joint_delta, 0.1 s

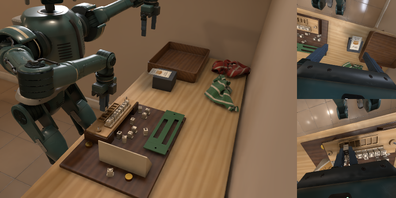R joints 100 35 -102 125 -85 84 -92, 333 -111 121, -3 -6 -100, 0 100 -6, 15. L joints 122 62 -87 112 -63 112 -124, 356 278 335, 0 0 -100, 0 100 0, 110. Torso joints 360. Base. Camera 781 -811 715, -29 78 -55, 92 38 6

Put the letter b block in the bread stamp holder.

R480497486498473487505485
